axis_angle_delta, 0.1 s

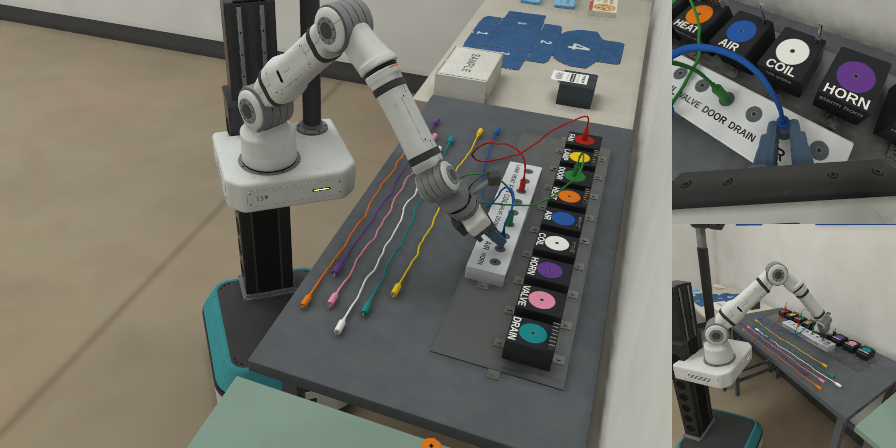R 574 409 72, 5 68 -73, 100 -7 0, 12. Base. Camera 1651 -252 994, -78 21 -59, 26 96 0

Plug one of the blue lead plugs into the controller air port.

position: -0.1 -0.1 -1.0; gripper: 0.0
base: 0.0 0.0 0.0
